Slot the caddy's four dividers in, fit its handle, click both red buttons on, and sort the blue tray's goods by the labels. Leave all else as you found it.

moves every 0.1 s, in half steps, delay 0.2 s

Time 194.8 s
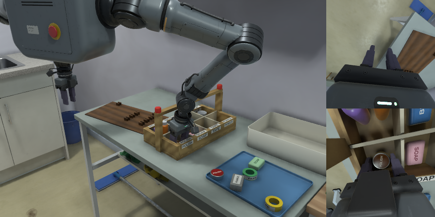C524 R508656514487598516576500566055e556540458 L379631577500600500551500586034e317524593

R513420490
R528428480500502500500
R559460466498518501500
R584494454498536501497
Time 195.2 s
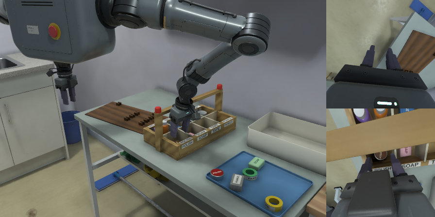C524 R511640512487598516576499565055e557531449 L379631577500600500551500586034e317524593

R597512448500550500500
R602516448502560499500
R601516451500564500500
R600514449500566500500
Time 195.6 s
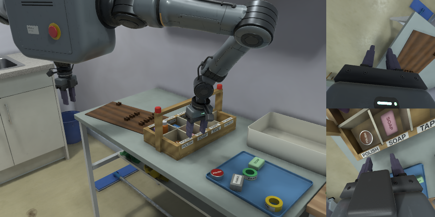C524 R531641502493598520594500534052e554523434 L379631577500600500551501586034e317524593

R600514449502566499500
R601516446500566500500
R599514447500564500500
R599514447500564500500
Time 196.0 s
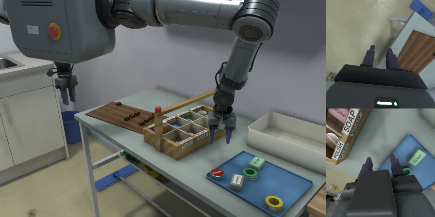C524 R553644490503598521599500485052e551519427 L379631577500600500551501586034e317524593

R593514450499560498500
R583512456499554498500
R560508467500540500500
R537506480500526500500
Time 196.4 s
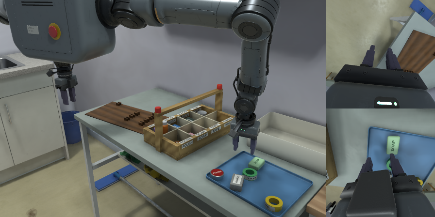C524 R574647480512598517582500443052e550518425 L379631577500600500551500586034e317524593

R518504492500512500500
hold
hold
hold
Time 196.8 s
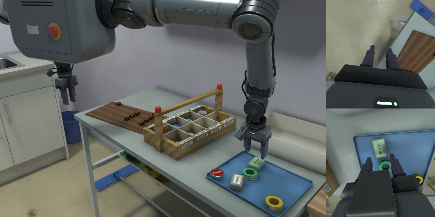C524 R579648477513598516574501433052e551518426 L379631577500600500551500586034e317524593

hold
hold
hold
R504508505
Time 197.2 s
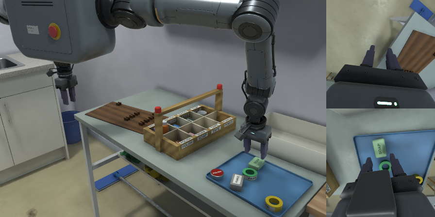C524 R579648477514598516575500433052e551518426 L379631577500600500551500586034e317524593

R510520511
R516538519
R518550525
R512550516
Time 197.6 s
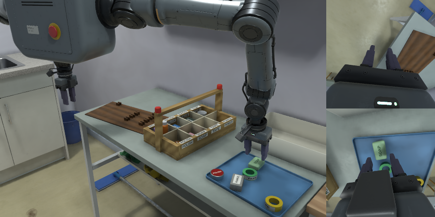C524 R581652479514598516575500433052e552522430 L379631577500600500551500586034e317524593

R504542505
R502528499
R500514500499500498500
hold
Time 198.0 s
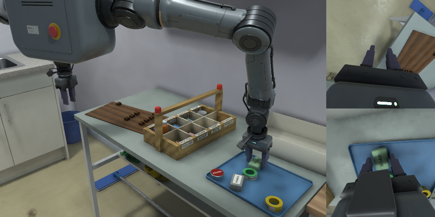C524 R583661481513598516575500433052e554529436 L379631577500600500551501586034e317524593

R500502500
hold
R500500500500500500483
hold
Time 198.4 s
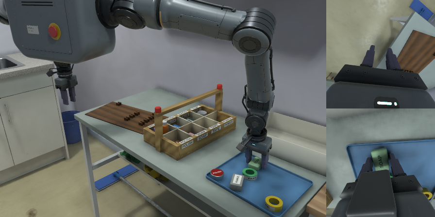C524 R583662482514598515575500433052e554529437 L379631577500600500551500586034e317524593

hold
hold
hold
hold
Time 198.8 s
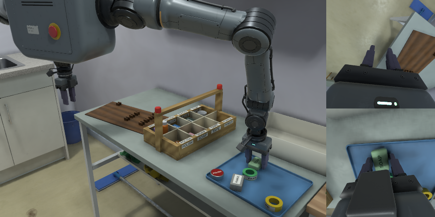C524 R583662482514598515575500433042e554529437 L379631577500600500551500586034e317524593

hold
R500500500500500500493
hold
hold
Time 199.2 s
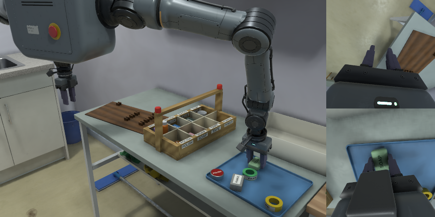C524 R583662482514598515575500433041e554529437 L379631577500600500551500586034e317524593

R500484500
R500466500
R502440499
R498416501
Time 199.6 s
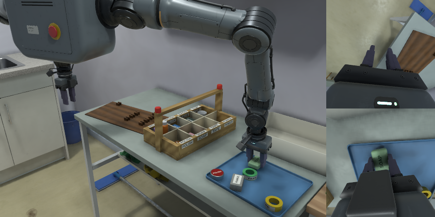C524 R583658482514598515575499433041e554527435 L379631577500600500551500586034e317524593

R489406510500490500500
R473412523500478500500
R449442546501458502500
R427478565499442503500
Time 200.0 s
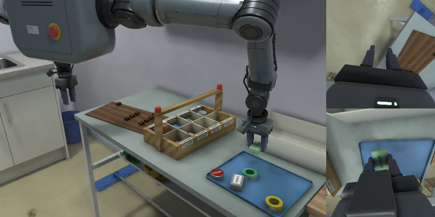C524 R580639484513598516580499440041e550516425 L379631577500600500551501586034e317524593

R415496573500434500500
R415500573500432500500
R416502570500432500500
R419502571500432500500
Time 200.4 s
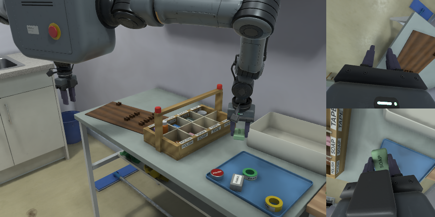C524 R562636499504598520599500483041e552519429 L379631577500600500551501586034e317524593

R416500570500432500500
R416500570500432500500e519528564
R418500570500432500500
R420500570500436500500
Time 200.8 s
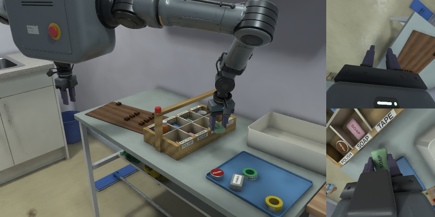C524 R544637514493598519594499535041e556525440 L379631577500600500551501586034e317524593

R421508563498456501500
R430516557499476503500
R457526536501490502500
R486530513
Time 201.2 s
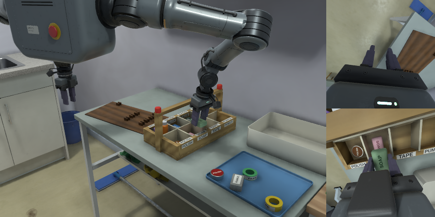C524 R527638528486598516576500565041e558533456 L379631577500600500551500586034e317524593

R500520500
hold
hold
hold
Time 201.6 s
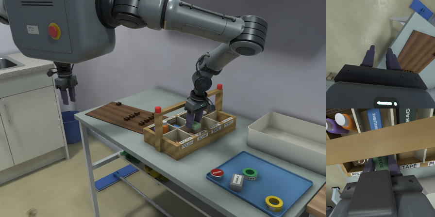C524 R525643530486598516575500566041e557536459 L379631577500600500551500586034e317524593

hold
hold
hold
R498514501
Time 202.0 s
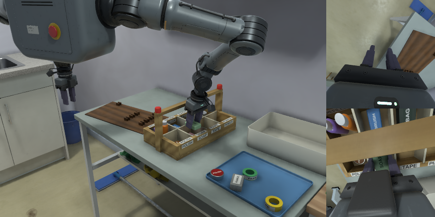C524 R525643530486598516575500566041e557536459 L379631577500600500551500586034e317524593

R497528504
R497544504
R498550501
R500538500499500498500
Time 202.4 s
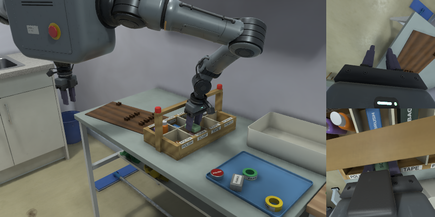C524 R525648530486598516575500566041e557539461 L379631577500600500551500586034e317524593

R500522500499500498510
R502508499500500500508
hold
hold
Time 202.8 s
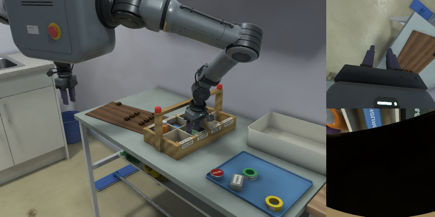C524 R525654530486598516575500566041e556541463 L379631577500600500551500586034e317524593

hold
hold
hold
hold
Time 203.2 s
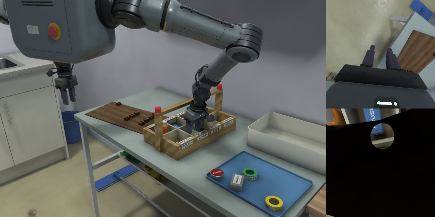C524 R525654530486598515575500566049e556541463 L379631577500600500551501586034e317524593

R500484500
R500466500
R504442498
R507428490e510458475
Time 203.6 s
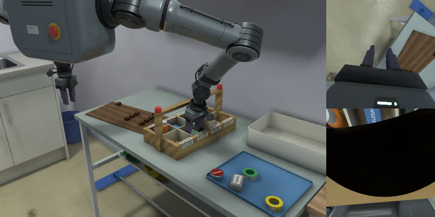C524 R525651530486598516575500566049e556540462 L379631577500600500551500586034e317524593

R518442458500504500500
R529470425500510500500
R535494400498524501500
R537508394500538500500
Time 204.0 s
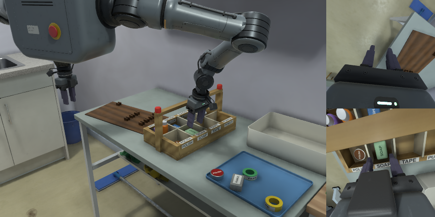C524 R529639521487598516578500563049e557531450 L379631577500600500551500586034e317524593

R536512397500544500500
R535512395500546500500
R537512394500546500500
R538514394500546500500
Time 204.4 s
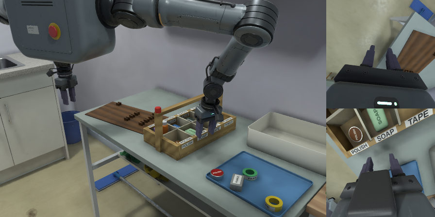C524 R537641499493598519593500536049e553522431 L379631577500600500551501586034e317524593

R539512395500546500500
R537512394502546499500
R537512394502546499500e474464459
R537512394500544500500e476472467
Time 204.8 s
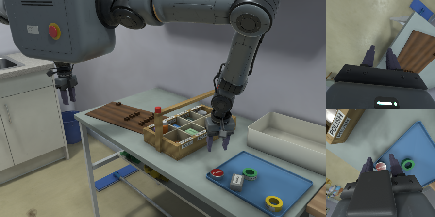C524 R545643475500598521600500501049e547512419 L379631577500600500551500586034e317524593

R535512400500542500500e479480474
R531512406500540500500e484482481
R525508431500530500500e490490489
R516504459500518500500e496496495
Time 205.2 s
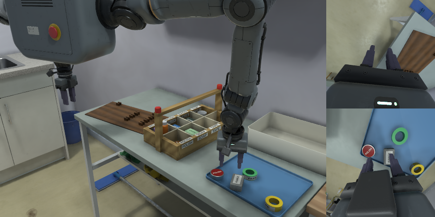C524 R553646453507598520595500469049e542507413 L379631577500600499551501586034e317524593

R505502482e501500502
R502500495e500500500
Re500502500
hold
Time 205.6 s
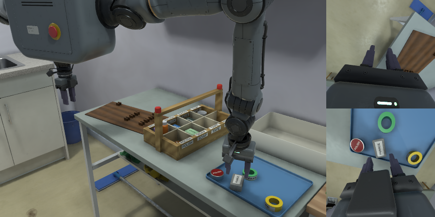C524 R555647447508598519592500461049e542506413 L379631577500600500551500586034e317524593

hold
hold
hold
R502510508
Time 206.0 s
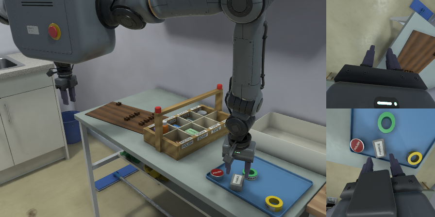C524 R555647447508598519592500461049e542506413 L379631577500600500551501586034e317524593

R505522515
R509538524
R511550528
R507550519
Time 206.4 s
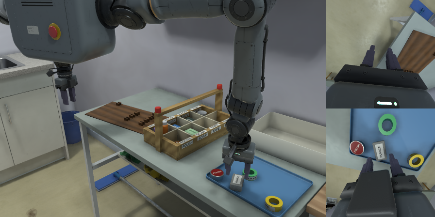C524 R556651451508598519592500461049e545510416 L379631577500600500551500586034e317524593

R503544505
R499530498
R499514498
R499504498
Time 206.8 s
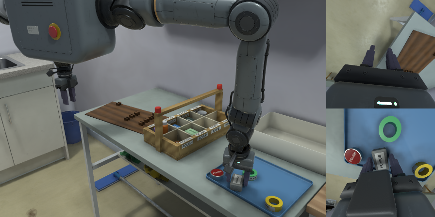C524 R557661453508598519592500461049e549519422 L379631577500600500551500586034e317524593

R500502500
hold
R500500500500500500485
hold
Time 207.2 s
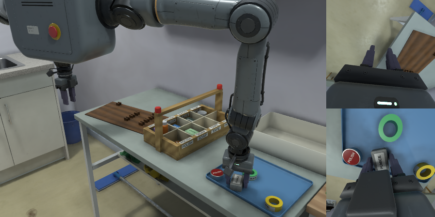C524 R557662453508598519592500461049e549519423 L379631577500600500551500586034e317524593

hold
hold
hold
hold
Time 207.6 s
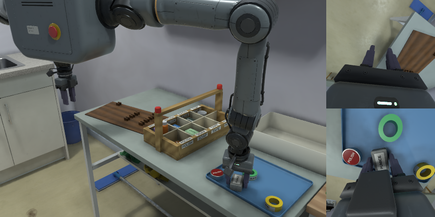C524 R557661453508598519592500461042e549519423 L379631577500600500551500586034e317524593

hold
hold
R500484500500500500493
R500462500
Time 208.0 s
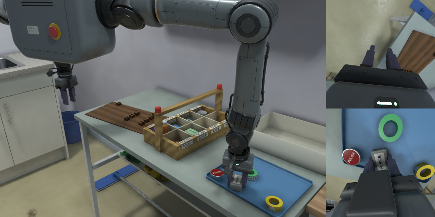C524 R557661453508598519592500461039e549519423 L379631577500600500551500586034e317524593

R502434499500500500504
R502412504
R501406522500494500500
R502414546500484500500
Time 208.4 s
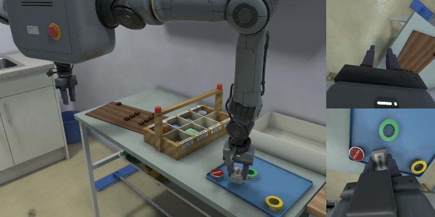C524 R557648453508598519592500461039e544508415 L379631577500600500551500586034e317524593

R502448581500474500500
R503482605500466500500
R502498618500462500500
R504500617500462500500
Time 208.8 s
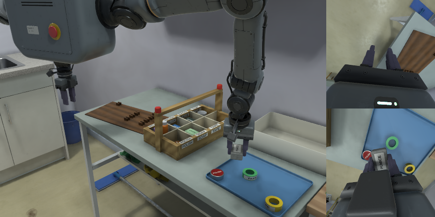C524 R557636469505598520598499479039e543505414 L379631577500600500551501586034e317524593

R503502616500462500500
R503502616500460500500
R504500617500462500500
R503500616500462500500
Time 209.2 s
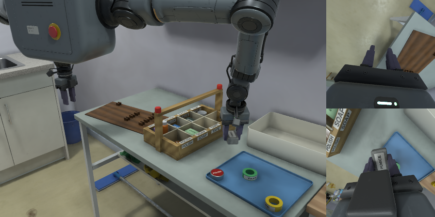C524 R558636494499598521600499509039e551517426 L379631577500600500551500586034e317524593

R503500616500462500500e529546590
R503500616500462500500
R503498616500462500500
R503500614500462500500
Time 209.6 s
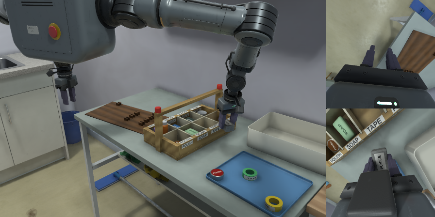C524 R559636520493598520593500537039e557527445 L379631577500600500551500586034e317524593

R505500615499464498500
R504502613499466498500
R504506608500476500500
R503514596500490500500e483516601
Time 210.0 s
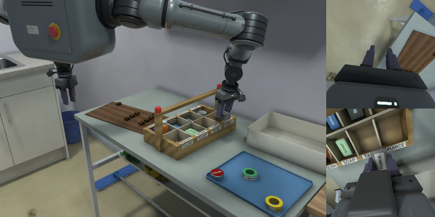C524 R560636545488598516579500561039e558534469 L379631577500600500551500586034e317524593

R502526561e484514569
R501532526
R501522502500500500500
hold
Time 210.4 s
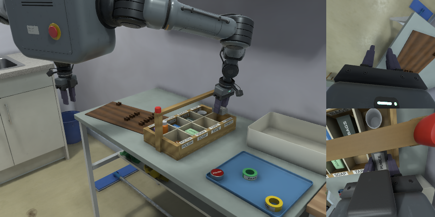C524 R560641560487598515576500565039e554538485 L379631577500600500551500586034e317524593

hold
R500500500
hold
hold
